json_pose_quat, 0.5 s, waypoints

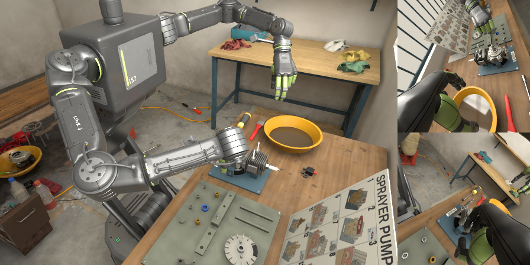R 445 -72 928, -6 8 -100, -34 94 9, 10, tips 17 29 106, 18 65 108, 6 44 75, -10 40 66, -22 39 59. L 493 277 1029, 0 -1 -100, -49 87 -1, 77, tips 15 -1 124, 24 -92 125, 6 -93 125, -10 -41 66, -21 -39 60. Base. Camera 662 -599 1476, -40 69 -60, 87 49 -2
{"right": {"position": [0.445, -0.072, 0.928], "rotation": [0.021, 0.173, -0.984, -0.042], "gripper": 0.010, "thumb": [0.017, 0.029, 0.106], "index": [0.018, 0.065, 0.108], "middle": [0.006, 0.044, 0.075], "ring": [-0.010, 0.040, 0.066], "little": [-0.022, 0.039, 0.059]}, "left": {"position": [0.493, 0.277, 1.029], "rotation": [0.001, -0.253, 0.967, -0.006], "gripper": 0.077, "thumb": [0.015, -0.001, 0.124], "index": [0.024, -0.092, 0.125], "middle": [0.006, -0.093, 0.125], "ring": [-0.010, -0.041, 0.066], "little": [-0.021, -0.039, 0.060]}, "base": [0.000, 0.000, 0.000]}

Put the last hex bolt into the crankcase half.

{"right": {"position": [0.486, -0.190, 0.890], "rotation": [0.007, 0.023, -0.999, -0.038], "index": [0.018, 0.065, 0.107], "little": [-0.021, 0.039, 0.059]}, "left": {"thumb": [0.015, -0.001, 0.125], "index": [0.024, -0.093, 0.126], "middle": [0.006, -0.093, 0.126], "ring": [-0.010, -0.041, 0.065], "little": [-0.021, -0.039, 0.059]}}
